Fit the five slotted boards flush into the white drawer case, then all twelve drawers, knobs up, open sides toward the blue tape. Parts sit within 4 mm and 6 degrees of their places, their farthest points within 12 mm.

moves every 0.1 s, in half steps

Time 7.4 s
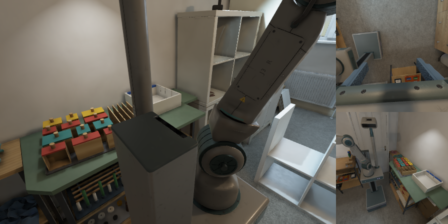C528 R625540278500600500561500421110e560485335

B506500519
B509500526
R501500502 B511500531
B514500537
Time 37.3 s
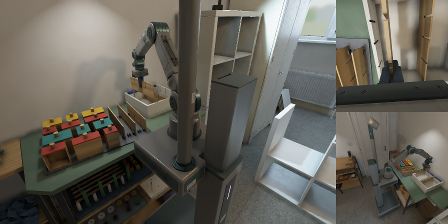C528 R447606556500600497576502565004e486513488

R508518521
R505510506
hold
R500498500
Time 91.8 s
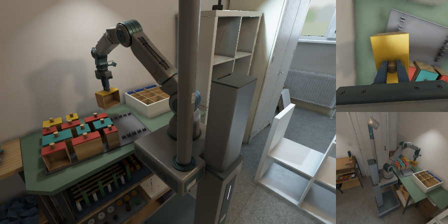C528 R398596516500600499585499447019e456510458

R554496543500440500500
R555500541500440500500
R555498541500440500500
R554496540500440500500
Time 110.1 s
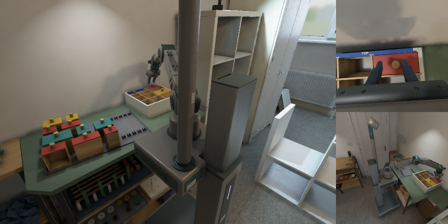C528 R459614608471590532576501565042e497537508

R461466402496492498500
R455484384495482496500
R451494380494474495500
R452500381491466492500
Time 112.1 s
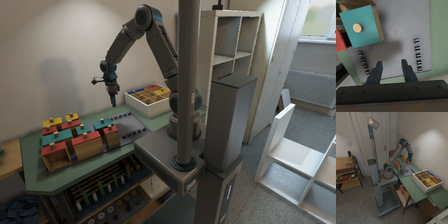C528 R411610485496600499453499588042e477497460

R453502388502482496500
R461510402500490497500
R469518424
R480522455
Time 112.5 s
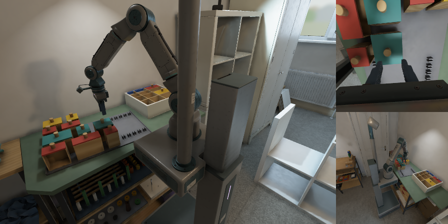C528 R403612464499600500445500583042e470497453

R491522477500500500500
R497514492
R499504498
hold
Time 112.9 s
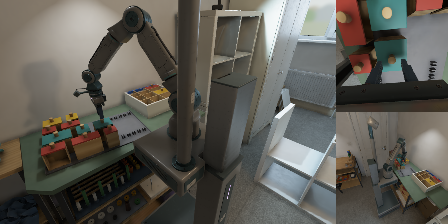C528 R402615461499600500445500583042e468499452

hold
R500510500
R498524501
R498536501
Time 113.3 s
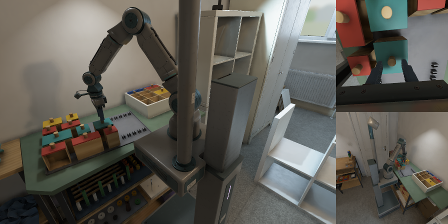C528 R402617461499600499445500583042e466500453

R500542500500500500492
R500534500
R501522502
R500510500
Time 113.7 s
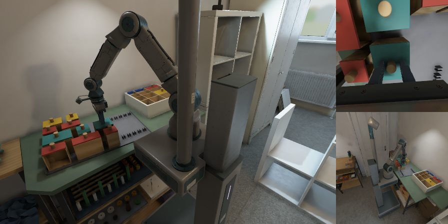C528 R401624461499600499445500583034e463503454

R502504499
hold
R500500500500500500466
hold
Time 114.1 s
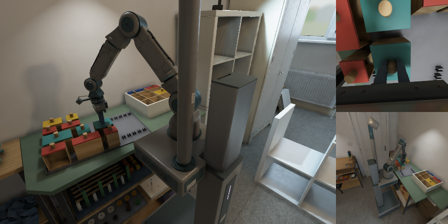C528 R401625461499600499445500583019e462503454

hold
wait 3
R500484500
R501464502
R509442508
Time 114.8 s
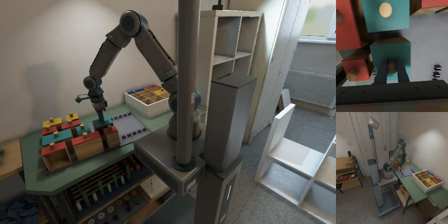C528 R401621461499600499445500583019e464502454

R518426521500502500500
R539420543500510500500
R556424563500520500500
R563442568500536500500
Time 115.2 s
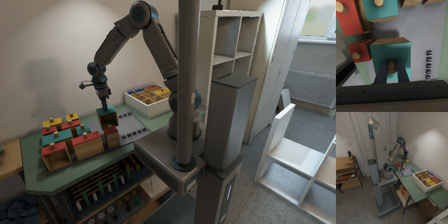C528 R409606469499600500451500587019e477494452

R556462563500550500500
R547476554500558500500
R543482548500560500500
R542486546500562500500
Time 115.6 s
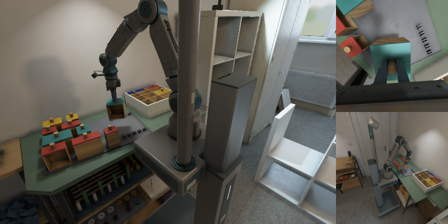C528 R420599482498600500490500599019e484490450

R540488545502562499500
R538490544500560497500
R539492543500560500500
R540494545500560500500
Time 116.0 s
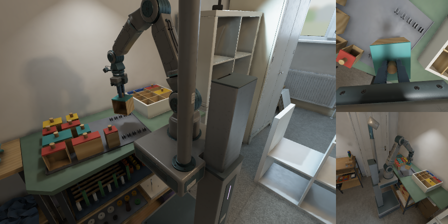C528 R427598490499600500530500596019e487489450

R540496545500560500500
R540498545500560500500
R540498545500560500500
R539496543500562500500
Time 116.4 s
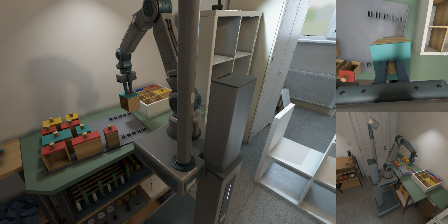C528 R437597501499600500573500569019e489489451

R539494543502562499500
R539494543502560499500
R540492545500560500500
R540492545500560500500
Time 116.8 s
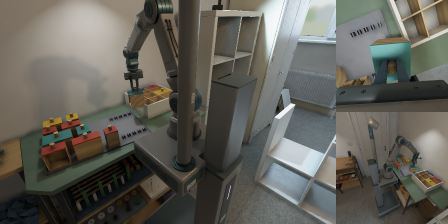C528 R444596509500600501594500535019e489489452

R540492545500560500500
R539490543500560500500
R540490545500560500500
R540492545500560500500
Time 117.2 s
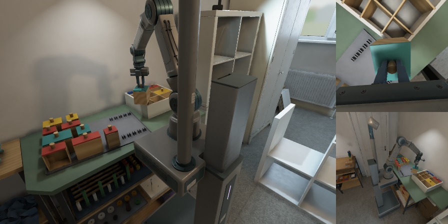C528 R453594520500600500599500484019e490490455

R539492543500560500500
R540492545500560500500
R544492550500560500500
R554494560500556500500
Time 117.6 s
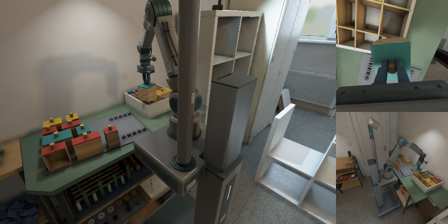C528 R461593529500600500585500447019e489492459

R563498568502548499500
R561510567502530499500
R551520557503512500500
R534526537
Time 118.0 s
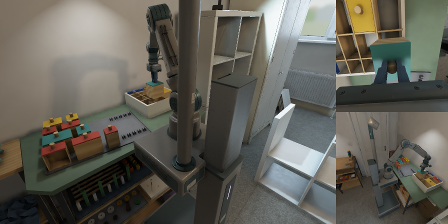C528 R473594543500600500566500425019e489496468

R517524517500500500500
R505512506
hold
hold
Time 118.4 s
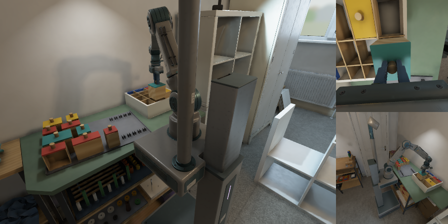C528 R476598547500600500565500424019e489498471

hold
R499508498
R499518498
R500522500
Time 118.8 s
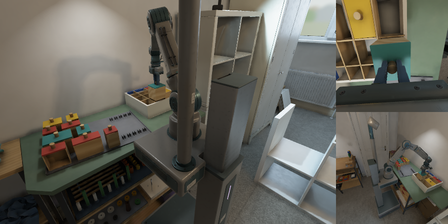C528 R476600547500600500565500424019e489498471

R501522502
R500526500
R499532498
R500536500
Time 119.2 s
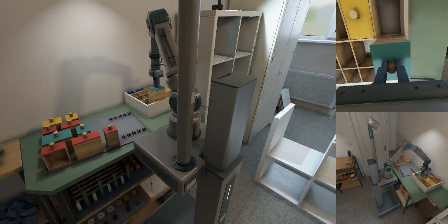C528 R476606547500600500565500424019e488500474

R500540500
R500548500
R500554500
R500556497
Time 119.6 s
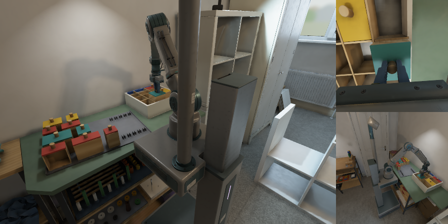C528 R476616547500600500565500424019e486504478

R502552499
R500540500
R500526500
R500516500
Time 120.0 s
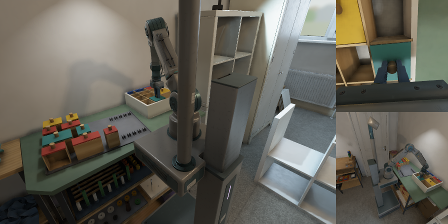C528 R476625547500600500565500424019e484508482

R500508500
R500504500
hold
hold
R500500500
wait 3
R500500500500500500523
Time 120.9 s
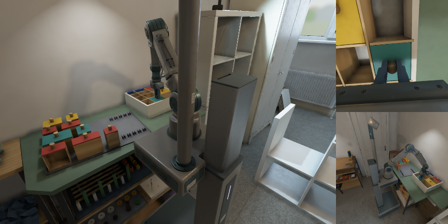C528 R476626547500600500565500424019e484509482

hold
hold
hold
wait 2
R500484500
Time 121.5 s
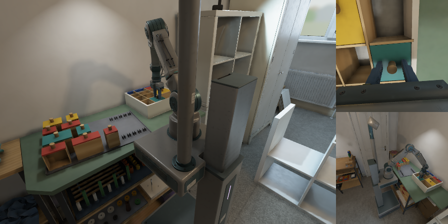C528 R476626547500600500565500424042e484509483

R498466497
R492448486
R483440470
R467448442500496500500
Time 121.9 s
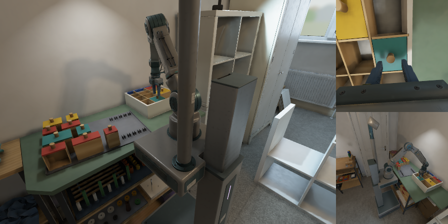C528 R474616544500600500565500424042e485503476

R453464416500486500500
R445482404500474497500
R443494403502462496500
R444500407503454498500
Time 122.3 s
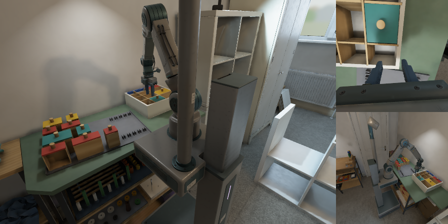C528 R464611524501600502578500437042e484495462

R448498409503452498500
R448498409503450498500
R446500410505450496500
R446502410504450499500
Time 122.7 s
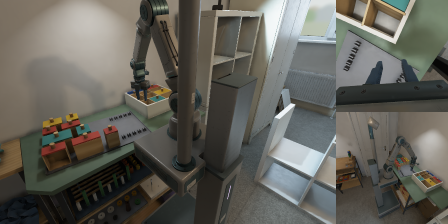C528 R453611505502600506595500470042e485490450

R446500410504450499500
R446498410504450499500
R444500410504452499500
R445500411504452502500
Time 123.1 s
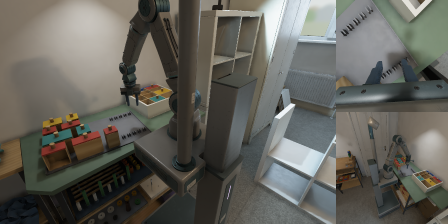C528 R441611485499599510600500507042e485487441

R446500410504450502500
R445500409504450502500
R444500407504454502500
R442500404504462502500
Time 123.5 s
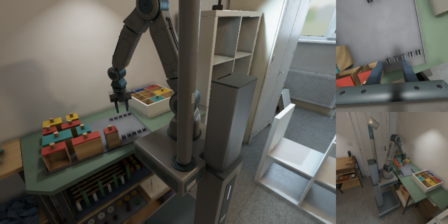C528 R430611465494599513591500542042e485486435

R442502404503470500500
R450506415501482502500
R460512432
R476516458498498501500
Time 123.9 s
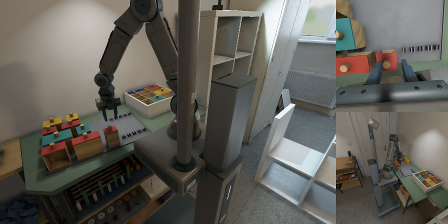C528 R419612447491599513584500555042e480487429

R487518479
R494512492500500500500
hold
hold
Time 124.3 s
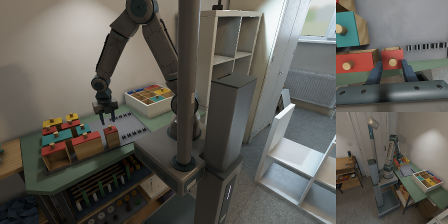C528 R418615444491599513583500555042e477488428

hold
hold
hold
R500512500
R501524502
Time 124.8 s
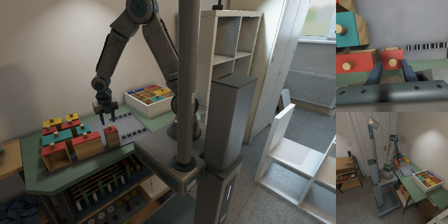C528 R418616444491599513583501555042e476489428

R501536502
R500540500500500500492
R500536500
R500524500
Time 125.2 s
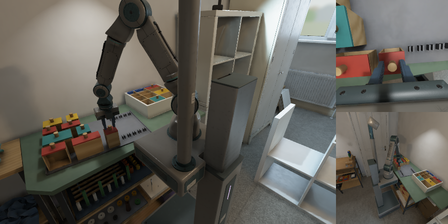C528 R418624444491599513583500555034e470492429

hold
hold
R500500500
R500500500500500500466
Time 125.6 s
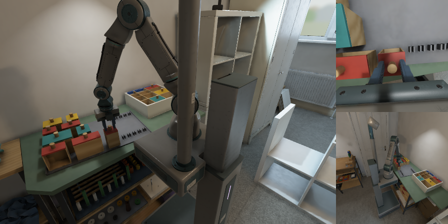C528 R418625444491599513583500555034e468493428

hold
hold
hold
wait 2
R500484500
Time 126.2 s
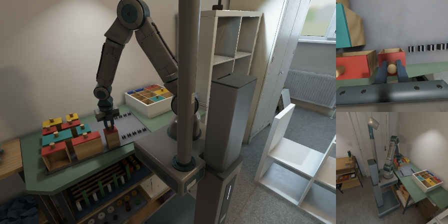C528 R418625444491599513583500555019e468493428

R500466503
R502446513
R503432530
R502426560
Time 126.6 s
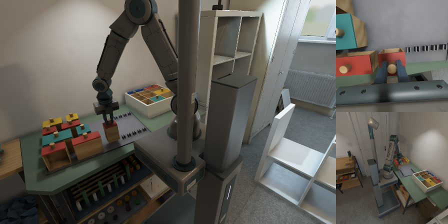C528 R418614447491599513583500555019e477488429

R504428589
R506440610498498501500
R506454620
R507470624500496500500
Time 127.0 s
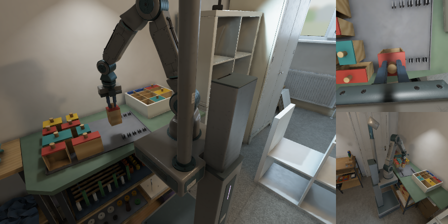C528 R419602466490599512583501556019e485486436

R506480627502496499500
R508488628502496499500
R508494628500496500500
R508496628501496502500
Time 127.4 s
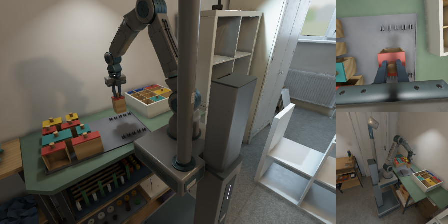C528 R420598496491599511581501559019e482490447

R506494627503496500500
R506490627502496499500
R505490628500496500500
R505490628501496502500
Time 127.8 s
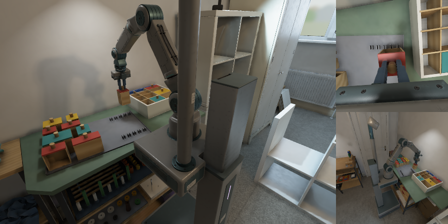C528 R420596524490599511579501561019e479497462

R506488627501494502500
R507488624
R505490625502496499500
R505492625502496499500
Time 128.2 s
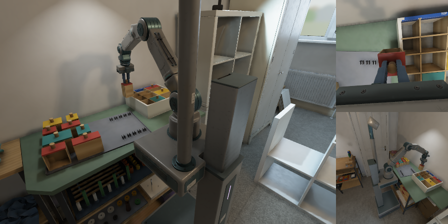C528 R421594551490599511577501564019e476509478

R503496619
R503502602501498502500
R500508582
R499512553
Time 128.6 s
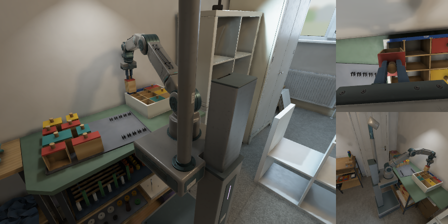C528 R422595574489599510576502565019e474527493

R500514527503500500500
R500508510
hold
R500500500
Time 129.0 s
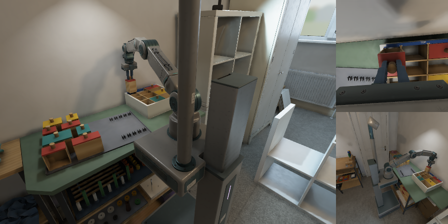C528 R422597578489599511576501565019e473532496

hold
R500500500
R500508500
R498518501
R498522501498500501500
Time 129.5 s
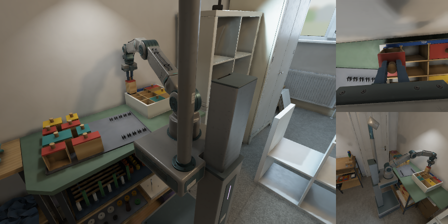C528 R422599578489599511576501565019e473533496

R500522500
R500526500
R500530500
R500538500
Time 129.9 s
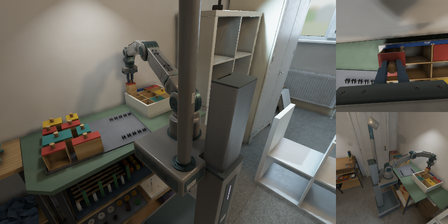C528 R422603578488599511576502565019e473534497

R500542500
R500548500
R499554498
R500556500
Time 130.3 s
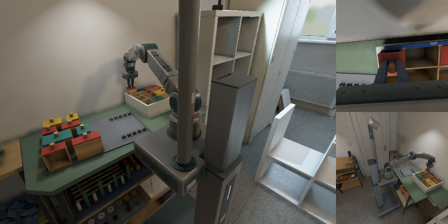C528 R422615578488599511576502565019e472537498

R502552499
R502538499
R500526500
R500516500
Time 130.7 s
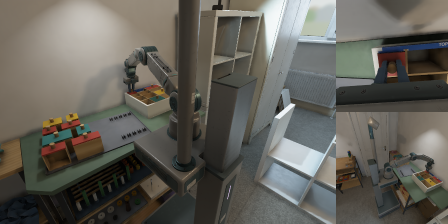C528 R422624578488599511576502565019e471541499

R500510500
R500504500
hold
hold
R500502500500500500523
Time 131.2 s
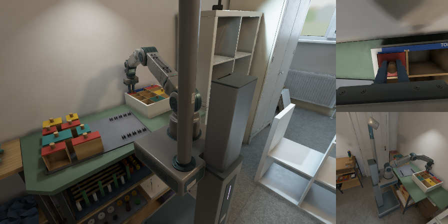C528 R422625578488599511576502565019e471541499

hold
R500500500
hold
hold
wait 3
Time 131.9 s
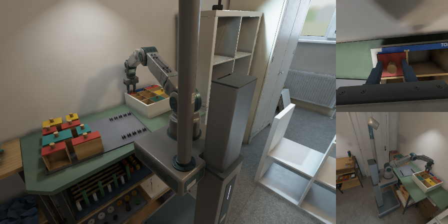C528 R422625578488599511576502565042e471541499

R500484500
R499464498
R491446487
R477440472
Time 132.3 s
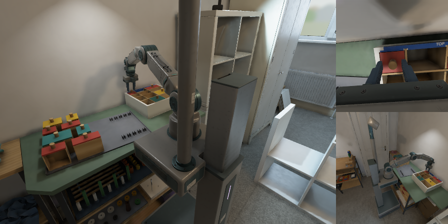C528 R421618577488599511576502565042e471538498

R457448448500494500500
R440462425500488500500
R429480411500474500500
R428494409500462500500
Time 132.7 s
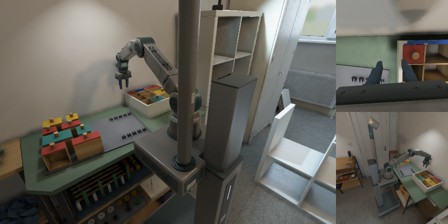C528 R409610562487599510569502572042e468527489

R429502411500454500500
R432500414500452500500
R432500414500450500500
R432500414499450498500
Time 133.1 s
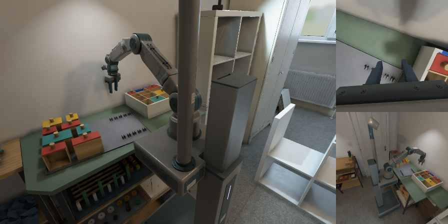C528 R394610543484599506540501592042e464523483

R432502414499450498500
R432500414500450500500
R433500413500450500500
R433500413500450500500
